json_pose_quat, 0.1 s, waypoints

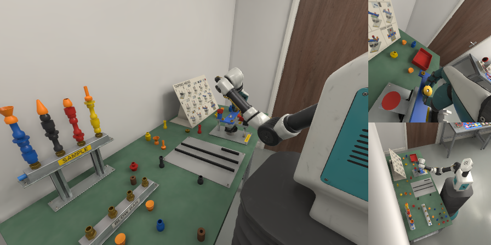R 496 -438 154, 1 0 -100, 11 -99 0, 26, tips 14 26 124, 24 65 126, 7 69 126, -10 43 56, -22 41 51. Base. Camera 39 389 510, 66 -61 -44, -68 -73 -1
{"arm": {"position": [0.496, -0.438, 0.154], "rotation": [0.001, -0.999, -0.053, -0.003], "gripper": 0.026, "thumb": [0.014, 0.026, 0.124], "index": [0.024, 0.065, 0.126], "middle": [0.007, 0.069, 0.126], "ring": [-0.010, 0.043, 0.056], "little": [-0.022, 0.041, 0.051]}, "base": [0.000, 0.000, 0.000]}

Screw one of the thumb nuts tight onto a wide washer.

{"arm": {"position": [0.500, -0.435, 0.162], "rotation": [0.003, -0.998, -0.058, -0.002], "gripper": 0.038, "thumb": [0.014, 0.017, 0.124], "index": [0.024, 0.075, 0.125], "middle": [0.007, 0.077, 0.125], "ring": [-0.010, 0.042, 0.058], "little": [-0.021, 0.041, 0.052]}}
